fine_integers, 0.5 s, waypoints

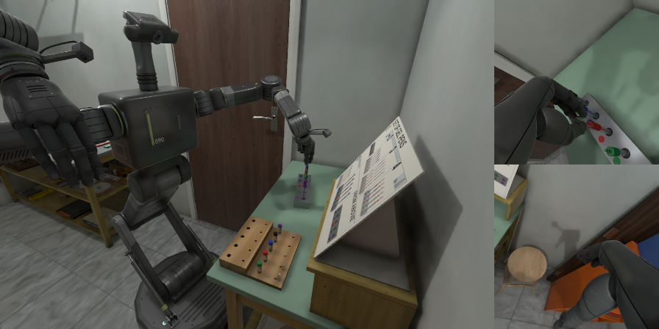R 370 -362 436, 0 0 -100, 100 0 0, 96, tips 15 -12 123, 21 106 124, 4 106 125, -13 107 122, -28 104 102. L 436 435 168, 0 3 -100, 13 -99 -3, 2, tips 14 -38 124, 24 -55 125, 6 -54 125, -10 -42 59, -22 -40 54. Base. Camera 797 -464 589, -56 72 -42, 79 61 -2
36977,-36202,43628,-22190,-22195,1,9600,1494,-1205,12306,2111,10566,12424,394,10633,12532,-1255,10669,12162,-2816,10436,10223,43578,43516,16781,-31057,-2018,12,180,1444,-3750,12439,2406,-5458,12517,579,-5404,12480,-1025,-4166,5935,-2166,-4047,5388,0,0,0

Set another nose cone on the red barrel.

36997,-36189,43623,-22189,-22192,-2,9600,1492,-1200,12307,2112,10562,12425,393,10631,12533,-1256,10666,12164,-2816,10434,10224,43595,43515,14381,-31074,-1750,17,0,1643,-4486,12233,2274,-4936,12310,564,-5199,12399,-1034,-4228,5828,-2135,-4081,5300,-9,-9,0
